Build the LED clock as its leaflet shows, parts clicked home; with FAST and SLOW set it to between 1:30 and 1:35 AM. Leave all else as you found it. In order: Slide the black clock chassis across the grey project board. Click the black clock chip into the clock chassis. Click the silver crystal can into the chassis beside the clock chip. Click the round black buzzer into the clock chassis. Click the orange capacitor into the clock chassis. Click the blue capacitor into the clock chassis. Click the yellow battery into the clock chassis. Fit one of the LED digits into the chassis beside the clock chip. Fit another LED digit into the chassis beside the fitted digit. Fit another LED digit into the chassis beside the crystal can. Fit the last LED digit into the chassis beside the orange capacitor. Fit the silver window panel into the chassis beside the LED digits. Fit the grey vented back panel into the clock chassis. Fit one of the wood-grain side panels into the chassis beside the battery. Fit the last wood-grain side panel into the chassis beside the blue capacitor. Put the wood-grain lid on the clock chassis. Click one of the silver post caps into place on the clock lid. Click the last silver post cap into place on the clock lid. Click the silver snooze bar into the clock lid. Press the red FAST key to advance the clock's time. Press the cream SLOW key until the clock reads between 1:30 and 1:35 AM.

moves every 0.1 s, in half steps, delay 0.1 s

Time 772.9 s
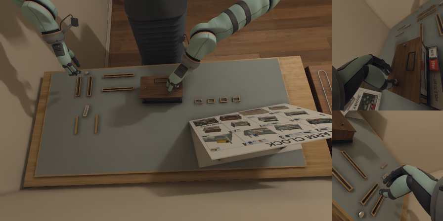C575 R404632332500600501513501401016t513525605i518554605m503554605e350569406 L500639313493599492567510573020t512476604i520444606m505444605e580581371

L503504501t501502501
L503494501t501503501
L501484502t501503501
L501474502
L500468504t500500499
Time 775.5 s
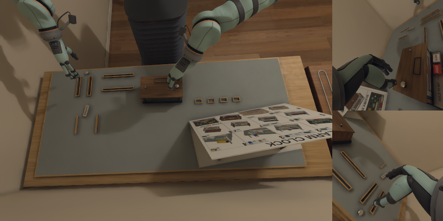C575 R402630333500600501511501401065t513502605i520578606m505581605e349567409 L502629313493599492565510575021t513478605i520444606m505444605e582575373

R482500532500508500500t500513500i500491499m500488500 L562488528502482499500e541478536
R487508524500506500500t500506500i500490500m500488500 L579494534503476498500
R489514521500506500500t500504500i500489500m500495500 L591496538505472497500
R492522517500508500500t500503500i500495500m500495500 L597498540505472497500
R492530514500508500500t500503500i500496500m500496500 L597500540505472497500
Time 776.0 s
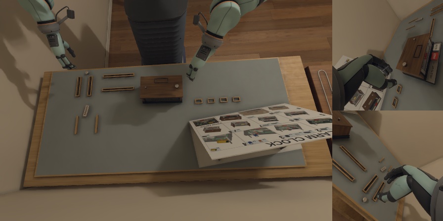C575 R397631341500600500503500400036t513515605i520564606m505564605e349563416 L520627321496600493549508587021t513478605i520444606m505444605e594569385

R494536513500510500500t501508498i500495499m500494499 L595500541506472499500
R495542510500512500500t500501500i500498500m500498500 L595498541506472499500
R497546507498512501500 L591498538503472498500
R497550507498512501500 L585500535503474498500
R499550505500510500500i500501500m500501500 L574504530504478500500
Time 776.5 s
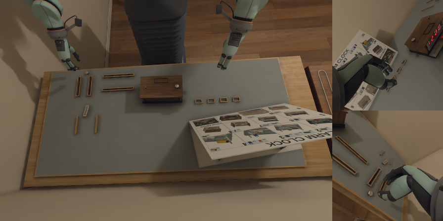C575 R396643343500600500493500400028t513519604i520559605m505559605e348567414 L547627332499600496524504597021t513478605i520444606m505444605e606565405

R499544503501510502500 L562508525504482500500
R499532503 L547512520503486498500
R499520503 L534516517503488498500
R499508503 L521518511502490499500
L510516505500494500500
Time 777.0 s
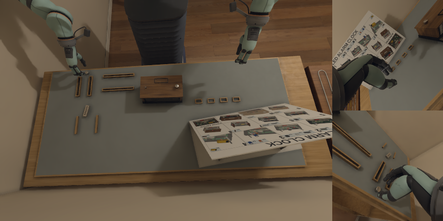C575 R395654344500600500486500401030t513518605i520560605m505560605e348575410 L562630338500600499508501600021t513478605i520444606m505444605e610564416

L504508502500498500500
hold
hold
hold
hold
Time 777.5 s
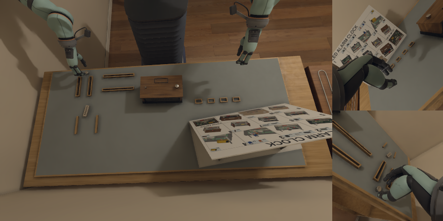C575 R395654344500600500486500401030t513518605i520560605m505560605e348575410 L564633338500600500505500600021t513478605i520444606m505444605e610564416

hold
L498498501
hold
hold
L499496503
hold
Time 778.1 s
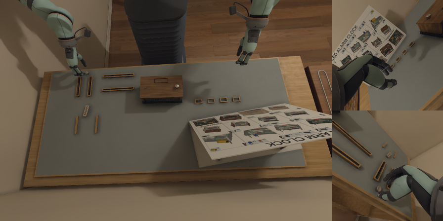C575 R395654344500600500486500401030t513518605i520560605m505560605e348575410 L563633338500600500505500600021t513478605i520444606m505444605e610564416

R501498502
R501506502
R501516502499502498500
R498520501
R498520501
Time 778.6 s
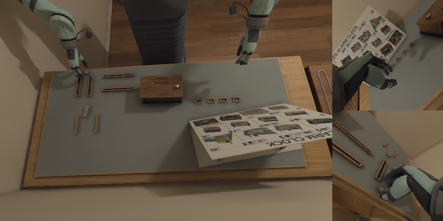C575 R395657344500600500486500401030t513518605i520560605m505560605e348576409 L563633338500600500505500600021t513478605i520444606m505444605e610564416

R501516502
R501510502
R499504503
hold
hold
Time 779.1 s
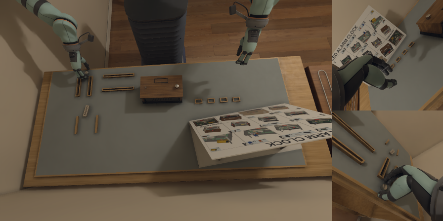C575 R395661344501600500485500401030t513518605i520560605m505560605e348579408 L563633338500600500505500600021t513478605i520444606m505444605e610564416

Rt500504500i500497500m500497500
Rt500506500i500495500m500495500
Rt500506500i500495500m500495500
Rt500505500i500495500m500495500
Rt500505500i500495500m500495500
Rt500505500i500495500m500495500
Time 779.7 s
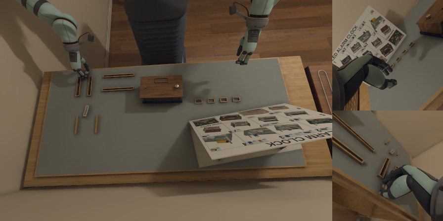C575 R395661344500600500485500401017t513525605i520554605m505554605e348579408 L563633338500600500505500600021t513478605i520444606m505444605e610564416

Rt500505500i500494500m500495500
Rt500505500i500494500m500495500
Rt500502499i500499499m500499499
Rt500507498i499498499m500498499
Rt501511496i499497498m500496498
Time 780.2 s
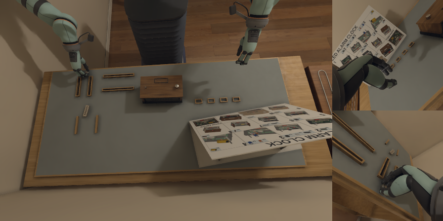C575 R395661344500600500485500401010t513528605i521549606m506550606e348579408 L563633338500600500505500600021t513478605i520444606m505444605e610564416

Ri499495498
Ri499494498m499494497
hold
hold
Rm500495498
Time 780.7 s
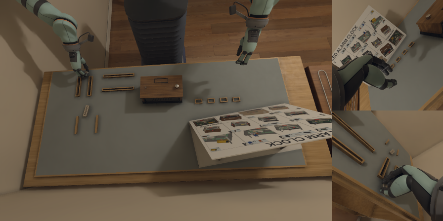C575 R395661344500600500485500401007t513530604i520549605m505549605e348579408 L563633338500600500505500600021t513478605i520444606m505444605e610564416

hold
hold
R501486502498498501500
R501472502498496501500
R503458501500494500500
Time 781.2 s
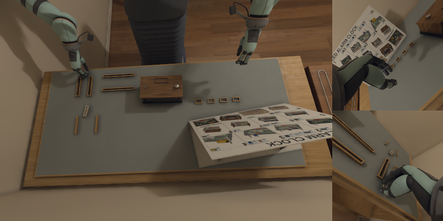C575 R395658344500600499487499401007t513530604i520549605m505549605e348578409 L563633338500600500505500600021t513478605i520444606m505444605e610564416

R509446499500490500500
R512444497500490500500
R520448495500490500500
R527452491500488500500
R532454487500488500500
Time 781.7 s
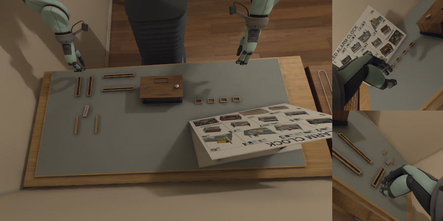C575 R399646343500600499496499400007t513530604i520549605m505549605e348571411 L563633338500600500505500600021t513478605i520444606m505444605e610564416

R538458486502488499500
R546462486502488499500
R549468484500488500500e510510463
R552474482500488500500e514512454
R557478479499488498500e520514448
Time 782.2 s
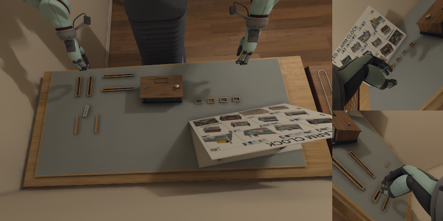C575 R411636338500600500507500400007t513530604i520549605m505549605e350572405 L563633338500600500505500600021t513478605i520444606m505444605e610564416

R561484477499486498500e522522447
R565486477498486501500e526526442
R570488476498486501500
R577494472500482500500
R585494467499480498500
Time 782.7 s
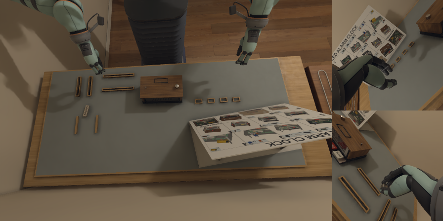C575 R429633331499600500521500402007t513530604i520549605m505549605e357577389 L563633338500600500505500600021t513478605i520444606m505444605e610564416

R592496467499480498500t499510497
R596496465497480499500
R598496464497480499500
R594498466499480498500
R583502471499482498500
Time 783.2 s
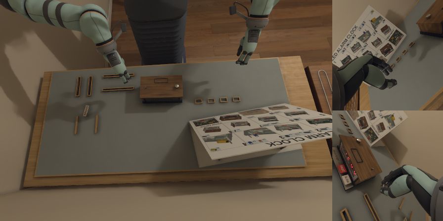C575 R458632320500600500541500409007t512530604i520549605m505550605e378585367 L563633338500600500505500600021t513478605i520444606m505444605e610564416

R569506475497484499500
R550514482497488499500
R530522488499492498500
R514522496499494498500
R503518501
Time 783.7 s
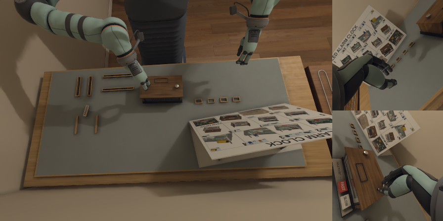C575 R471637315499600500550500414007t512530604i520549605m505550605e389590362 L564633338500600500505500600021t513478605i520444606m505444605e610564416

R497510502
hold
hold
hold
hold
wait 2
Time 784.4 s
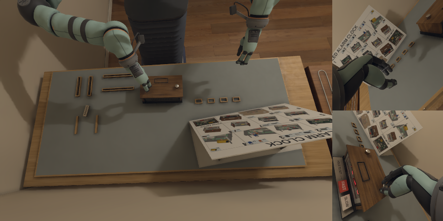C575 R471639315500600500551500414007t512530604i520549605m505550605e389592362 L564633338500600500505500600021t513478605i520444606m505444605e610564416

R496496500
Rt501510497
hold
hold
R499500505
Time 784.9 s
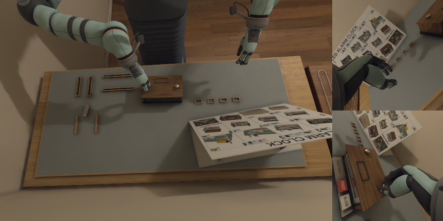C575 R471639315500600500551500414007t512530604i520549605m505550605e389592362 L563633338500600500505500600021t513478605i520444606m505444605e610564416

R500502507
R499506505
R499508503
R498506501
R497504502
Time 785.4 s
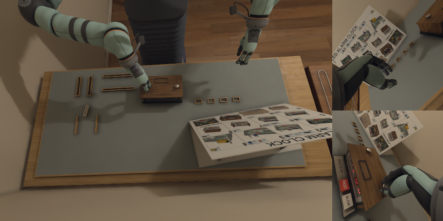C575 R471641315500600500551500414007t513530604i520549605m505549605e389593362 L563633338500600500505500600021t513478605i520444606m505444605e610564416

R498506501
R498506501
R497506502
hold
Rm500497499
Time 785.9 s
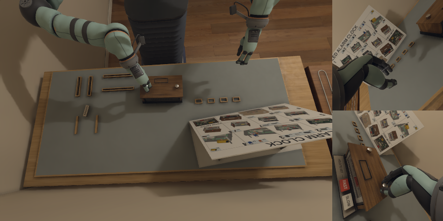C575 R471641315500600499551499414006t513530604i520549605m505549604e389593362 L564633338500600500505500600021t513478605i520444606m505444605e610564416

hold
hold
hold
hold
R497498502
R499494503
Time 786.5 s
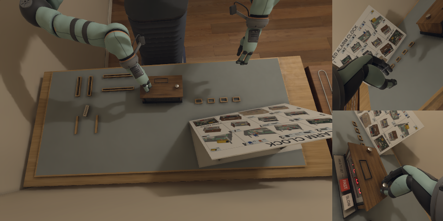C575 R471641315500600499551499414006t513530604i520549605m505549604e389593362 L564633338500600500505500600021t513478605i520444606m505444605e610564416

hold
hold
R499498503
R499500503
R499502503
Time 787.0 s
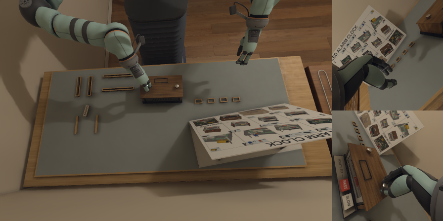C575 R471641315500600499551500414006t512530604i520549605m505549605e389593362 L563633338500600500505500600021t513478605i520444606m505444605e610564416

hold
R498504504
hold
R498504501
R498506501
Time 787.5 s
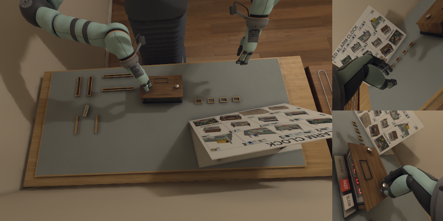C575 R471641315500600499551499414006t512530604i520549605m505549604e389593362 L564633338500600500505500600021t513478605i520444606m505444605e610564416

Rt502510497i498494498m500497500
hold
hold
hold
hold
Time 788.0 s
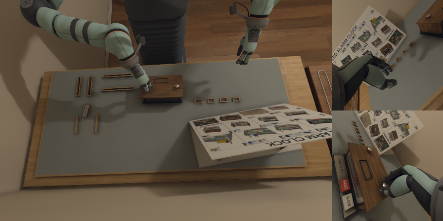C575 R471642315500600499551499414007t513530604i520549605m505549605e389594362 L564633338500600500505500600021t513478605i520444606m505444605e610564416

R498498504
R499494503
R498496501
hold
hold
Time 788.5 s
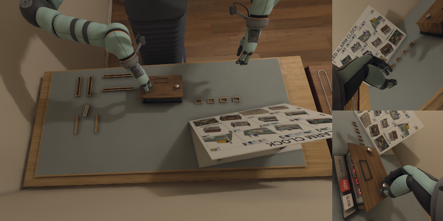C575 R471641315500600500551500414007t513530604i520549605m505549605e389593362 L563633338500600500505500600021t513478605i520444606m505444605e610564416

R499500503
R499502503
R498502501t500509497
R498504501
hold
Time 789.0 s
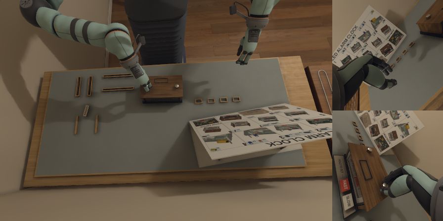C575 R471641315500600499551500414007t513530604i520549605m505549605e389593362 L563633338500600500505500600021t513478605i520444606m505444605e610564416

R497504502
R497506502
hold
hold
hold
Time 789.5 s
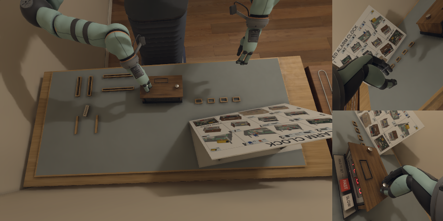C575 R471642315500600499551499414007t513530604i520549605m505549605e389594362 L564633338500600500505500600021t513478605i520444606m505444605e610564416

hold
hold
R498504501
hold
R500504500
R501504502
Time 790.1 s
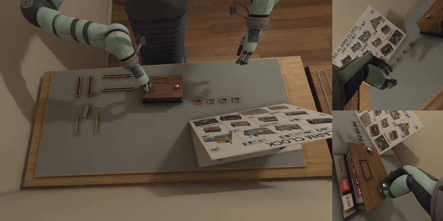C575 R471642315500600499551499414007t513529604i520549605m505549605e389594362 L564633338500600500505500600021t513478605i520444606m505444605e610564416

R500504504
R499504505
hold
R496502505
hold
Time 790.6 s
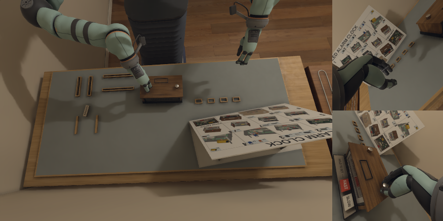C575 R471642315500600499551499414007t512529604i520548605m505549605e389594362 L563633338500600500505500600021t513478605i520444606m505444605e610564416

R495504503
R496504500
hold
R497504499
R499504498
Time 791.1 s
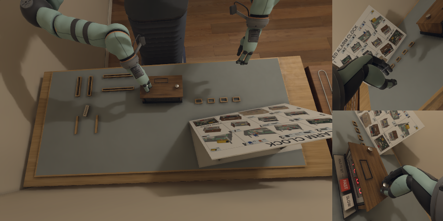C575 R471642315500600499551499414007t513530604i520548605m505549605e389594362 L564633338500600500505500600021t513478605i520444606m505444605e610564416

R498502501
R498502504
hold
hold
hold
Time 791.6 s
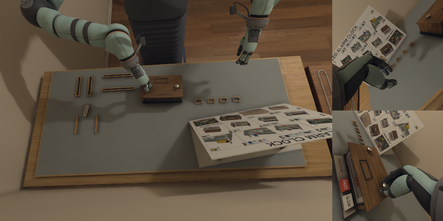C575 R471642315500600499551499414007t513529604i520548605m505549605e389594362 L564633338500600500505500600021t513478605i520444606m505444605e610564416

Rt499510497i499495498
hold
hold
R497498502
R497494502
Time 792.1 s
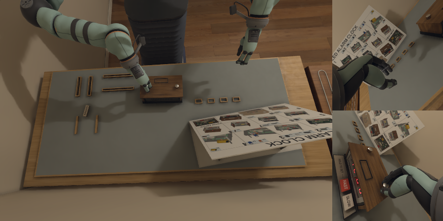C575 R471642315500600499551499414007t512529604i520548605m505549605e389594362 L564633338500600500505500600021t513478605i520444606m505444605e610564416

R496492500
R494492501
hold
R497498502
R498500501t502509498m500495498
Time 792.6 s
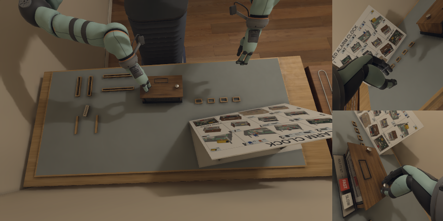C575 R471641315500600500551500414007t511530604i520548605m505550606e389593362 L563633338500600500505500600021t513478605i520444606m505444605e610564416

R498502501
R498502501
hold
R499500503
hold
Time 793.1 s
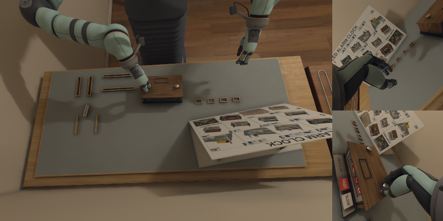C575 R470642315500600500551500414007t512529605i520548605m505549606e389593362 L564633338500600500505500600021t513478605i520444606m505444605e610564416

hold
hold
hold
hold
hold
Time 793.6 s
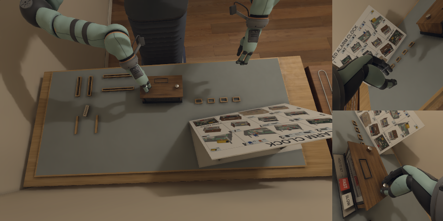C575 R471642315500600500551500414007t512529605i520548605m505549606e389594362 L563633338500600500505500600021t513478605i520444606m505444605e610564416

R498498501
R499498498
R500498500
R502498503
R501498506
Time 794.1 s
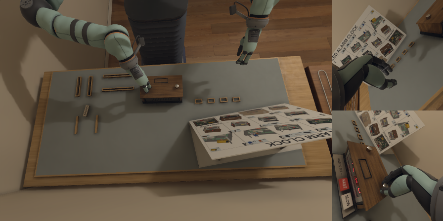C575 R471642315500600500551500414007t512529605i520548605m505549605e389594362 L563633338500600500505500600021t513478605i520444606m505444605e610564416

Rt502511496i500497499m500496498
R499498505
R497496507
R496496505
R495498503
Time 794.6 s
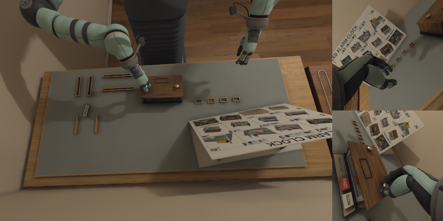C575 R470642315500600499551500414007t512530604i520549605m505550606e389594362 L563633338500600500505500600021t513478605i520444606m505444605e610564416

R496498500t501508498i498494499m500493497
R498496497
R501496497
hold
R499498503t501511496i499496498m500496498
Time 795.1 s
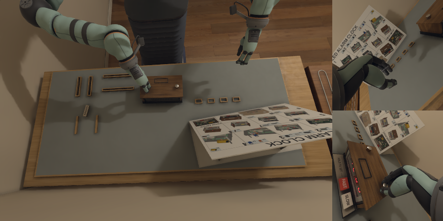C575 R470642315500600500551500414007t513529605i520548606m506549605e389594362 L564633338500600500505500600021t513478605i520444606m505444605e610564416

R499498505
hold
hold
Rt500509497i499495498
hold
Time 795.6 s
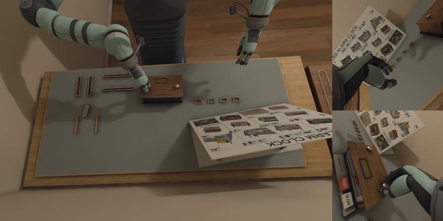C575 R470642315500600500551500414007t513530604i520549605m506550605e389594362 L563633338500600500505500600021t513478605i520444606m505444605e610564416

hold
R499500503t502519493i498490497m499490495
Rt504531484i497484493m498484491
R498500504t506537478i496481491m498481489
R498502504t504529485i497486493m498485492
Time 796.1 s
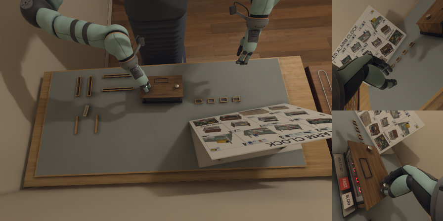C575 R470642315500600499551500414005t512530604i520548605m506549605e389594362 L563633338500600500505500600021t513478605i520444606m505444605e610564416

Rt501510497i498496499m498495498
Rt501498500i499502500m500501500
R498500501t501498500i500501500m500501500
R498500501t501498500i500502500m500502500
Rt500497500i500503500m500502500
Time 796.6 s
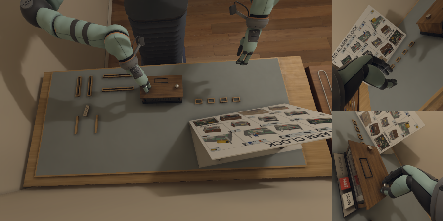C575 R470643315500600499551500414008t512529604i520549605m506551605e389594363 L564633338500600500505500600021t513478605i520444606m505444605e610564416

Rt500494500i500506500m500506500
Rt500493500i500507500m500506500
Rt501493500i500507500m500506500
Rt501494500
Rt501495501i501504501
